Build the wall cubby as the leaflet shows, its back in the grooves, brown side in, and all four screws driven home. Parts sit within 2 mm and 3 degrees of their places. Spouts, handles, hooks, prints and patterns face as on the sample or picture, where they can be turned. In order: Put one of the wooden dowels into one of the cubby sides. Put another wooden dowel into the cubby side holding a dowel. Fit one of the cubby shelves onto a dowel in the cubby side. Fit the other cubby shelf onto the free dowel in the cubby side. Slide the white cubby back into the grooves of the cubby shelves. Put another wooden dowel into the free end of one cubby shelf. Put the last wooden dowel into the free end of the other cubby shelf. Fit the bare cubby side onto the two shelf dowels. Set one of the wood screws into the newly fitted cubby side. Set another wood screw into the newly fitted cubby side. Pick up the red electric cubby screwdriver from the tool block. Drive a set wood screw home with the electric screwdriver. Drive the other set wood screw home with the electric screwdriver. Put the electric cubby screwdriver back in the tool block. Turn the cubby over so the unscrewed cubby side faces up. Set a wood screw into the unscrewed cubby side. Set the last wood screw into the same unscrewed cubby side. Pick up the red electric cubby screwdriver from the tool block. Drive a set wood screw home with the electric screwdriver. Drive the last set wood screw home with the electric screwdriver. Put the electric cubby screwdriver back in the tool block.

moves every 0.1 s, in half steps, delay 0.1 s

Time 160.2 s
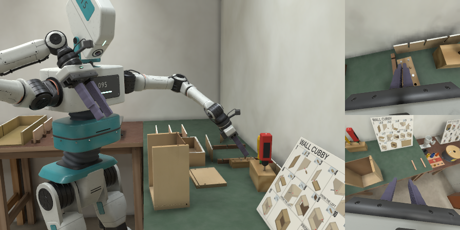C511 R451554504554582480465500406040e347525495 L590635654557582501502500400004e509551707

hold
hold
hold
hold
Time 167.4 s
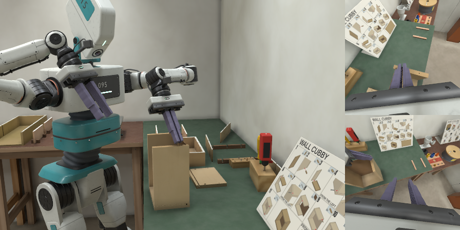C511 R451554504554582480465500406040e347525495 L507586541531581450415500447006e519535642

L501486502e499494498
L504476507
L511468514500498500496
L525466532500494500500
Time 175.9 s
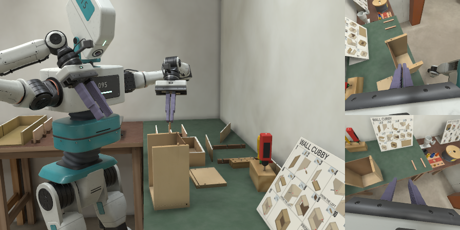C511 R451554504554582480465500406040e347525495 L498577586495582443400500509004e515537697

L502518499
L502518499
L500516500
L498514501
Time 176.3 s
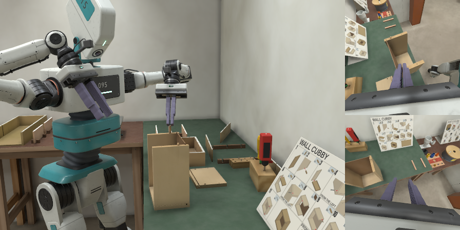C511 R451554504554582480465500406040e347525495 L498581585495582443400500509004e515538697

L501510502
hold
L501508502
hold
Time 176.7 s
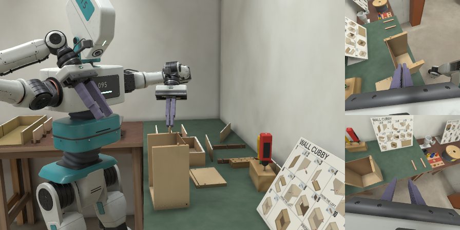C511 R451554504554582480465500406040e347525495 L498581585495581441400500509004e514539698

hold
L501512502
L501518502
L500524504
L500530504
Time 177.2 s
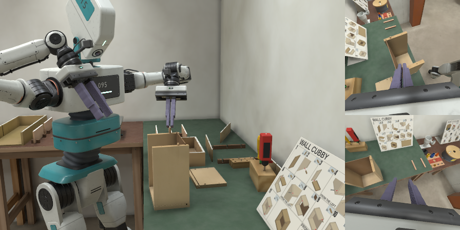C511 R451554504554582480465500406040e347525495 L498582585495581441400500509004e514539698

L500536504
L500542504
L500546504
L499548506
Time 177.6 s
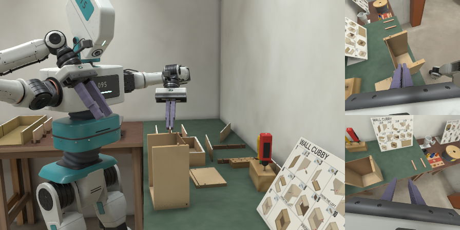C511 R451554504554582480465500406040e347525495 L498584585495580440400501509004e514541699

L499548506
L499548506
hold
hold
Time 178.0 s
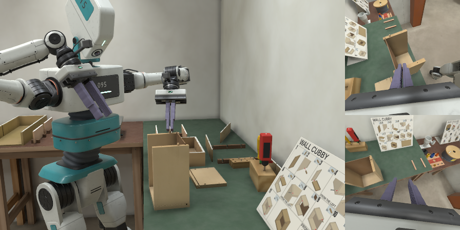C511 R450554504554582480465500406040e347525495 L498586585496580440400501509004e514541700

L499536503
L499526503508502502518
L501516502
L501510502508500502500
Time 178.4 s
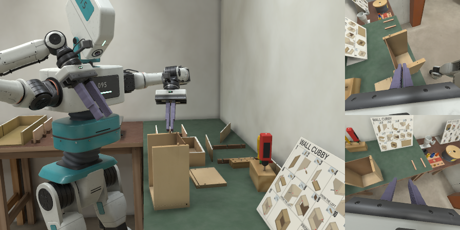C511 R451554504554582480465500406040e347525495 L498586585495580440400501509004e514541699

L502496496
L501490497
L499486498
L500482500
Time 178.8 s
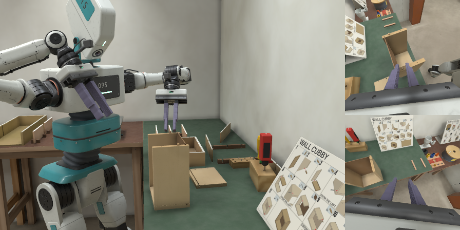C511 R451554504554582480465500406040e348525495 L498586585495582443400500509022e515541698

L500476500
L500472500
L500476500
L500482500
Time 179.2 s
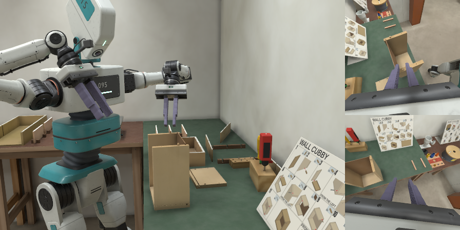C511 R451554504554582480465500406040e347525495 L498580585495582443400500509022e515539697

L500490500
hold
hold
hold
B500500506
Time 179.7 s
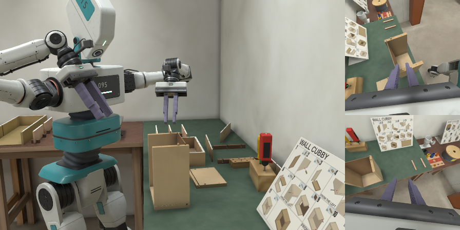C511 R451554504554582480465500406040e347525495 L498578585495582443400500509022e515538697

B500500517
B500500530
R503500501 B500500542
L501500502 B500500552
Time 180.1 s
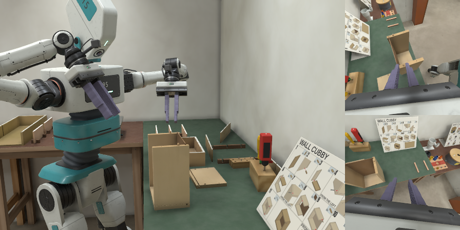C511 R458554507555582484471500404040e354525493 L500578592498582443400500503022e511538702

R501500502 B500500560
R501500502 L501500502 B500500567
R501500502500498500500 B500500572
B500500575
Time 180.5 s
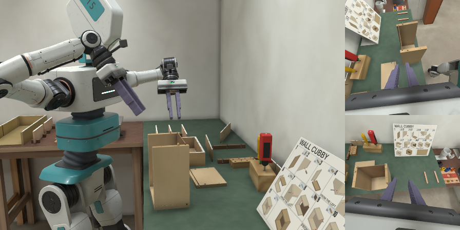C511 R480554521557582495490500400040e378524486 L504578612509582443401500484022e495538721

B500500575
B500500574
B500500571
B500500566
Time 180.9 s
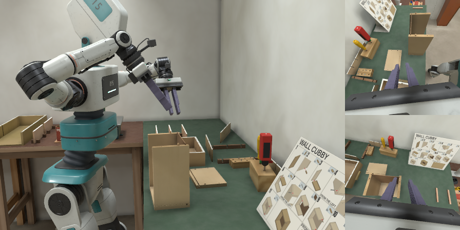C511 R498554539557582507511500401040e409524485 L504578633521582446407500464022e469538740

B500500559
B500500550
B500500539
R499500498 B500500528
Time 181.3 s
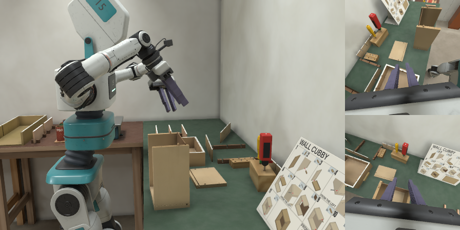C511 R512554559555582517529500404040e434524489 L500578652530582451415500447022e446538751

B500500516
R498500497500502500500 L501500497
hold
hold
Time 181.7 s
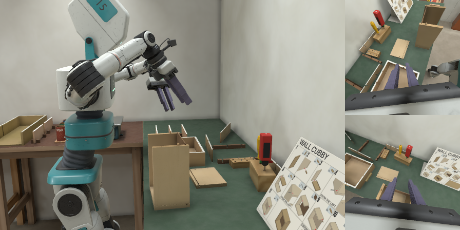C511 R515554564554582519534500406040e442525491 L498578657533582453418500443022e439538753

hold
hold
R513524506502502503460 L520514487496490505478
R525550510503502508500 L541530474491480508500
R539572513505502511500 L557544464489472512500
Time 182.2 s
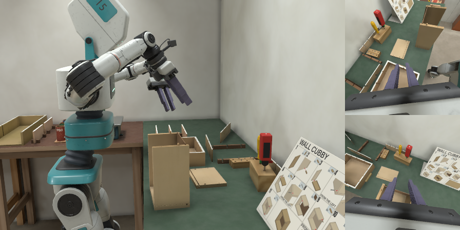C511 R515556565553582520533501406040e442525491 L500579656533582453420498440022e441539752

R545584519506504513500 L567552460487466513500
R549592521506504513500 L573562458490460514500
R550596523507504515500e547498522 L577568461491456513500
R551598520507504515500e550500527 L577572465491452513500
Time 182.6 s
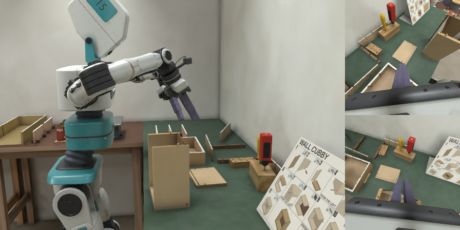C511 R523571568546586521531507405008e450525494 L512589649536581454434486426000e454543745

R551598520506504513500e555508531 L576576471494450513500
R552598522507506515500e560514535 L572580476496450512500
R553598523507506515500e560516538 L568580483496450509500
R552598522507504515500 L561578492498454508500
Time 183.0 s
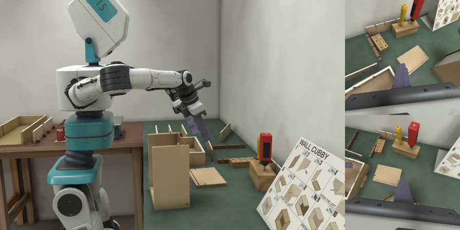C511 R536595574535590524525515405000e463526502 L530608641542584465471476407000e467549731

R552596522507504515500 L553574497498460508500
R552596522506504513500 L543566501497466507500
R552592522506504513500 L534560505498472504500e513526468
R546580520506504510500 L525548506498480504500
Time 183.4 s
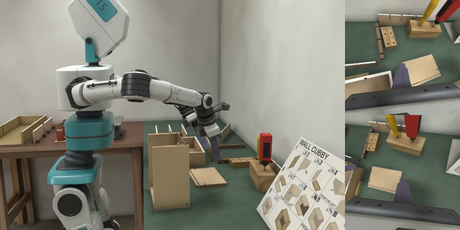C511 R547617578525593527520522405000e476534512 L542624640545586477502474404000e474557720

R537566517505504508500 L518536505497486502500
R526546512504504507500 L509524504498490501500
R517530508502502503500 L506514501
R509514504 L504506502
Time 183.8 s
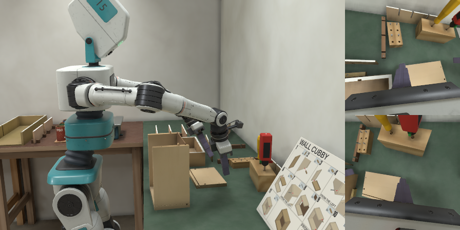C511 R555632582518594530515527405000e484544522 L546633641546587481514472405000e475561716

hold
hold
hold
hold
hold
